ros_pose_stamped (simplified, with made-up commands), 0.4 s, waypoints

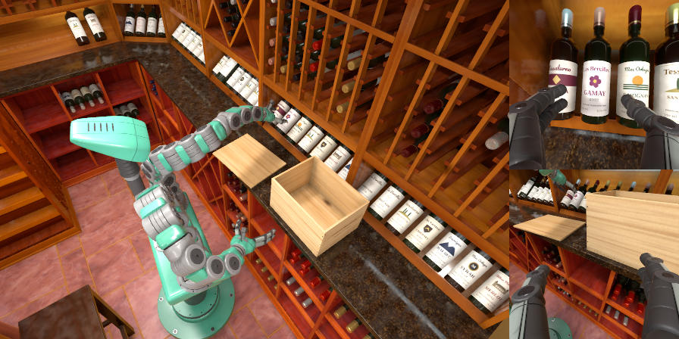R 317 -287 1168, 74 57 -35, 63 -77 9, 126, tips 0 -75 146, 12 74 147, -12 74 147. L 727 256 1213, 82 24 -51, 22 -97 -10, 79, tips 0 49 146, 12 -48 147, -12 -48 147. Camera 35 -849 2206, 30 60 -74, 90 -44 0
right_pose: {position: {x: 0.3171, y: -0.2871, z: 1.1681}, orientation: {x: -0.765, y: -0.301, z: -0.548, w: 0.155}}
right_gripper: {position: 0.1261}
right_thumb: {thumb_x: 0.0000, thumb_y: -0.0749, thumb_z: 0.1456}
right_index: {index_x: 0.0115, index_y: 0.0736, index_z: 0.1467}
right_middle: {middle_x: -0.0115, middle_y: 0.0736, middle_z: 0.1467}
left_pose: {position: {x: 0.7270, y: 0.2563, z: 1.2129}, orientation: {x: -0.866, y: -0.074, z: -0.485, w: 0.098}}
left_gripper: {position: 0.0789}
left_thumb: {thumb_x: 0.0000, thumb_y: 0.0485, thumb_z: 0.1460}
left_index: {index_x: 0.0115, index_y: -0.0475, index_z: 0.1469}
left_middle: {middle_x: -0.0115, middle_y: -0.0475, middle_z: 0.1469}

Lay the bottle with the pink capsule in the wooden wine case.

left_pose: {position: {x: 0.8273, y: 0.2789, z: 1.1556}, orientation: {x: -0.867, y: -0.072, z: -0.484, w: 0.096}}
left_gripper: {position: 0.0792}
left_thumb: {thumb_x: 0.0000, thumb_y: 0.0483, thumb_z: 0.1460}
left_index: {index_x: 0.0115, index_y: -0.0479, index_z: 0.1469}
left_middle: {middle_x: -0.0115, middle_y: -0.0479, middle_z: 0.1469}
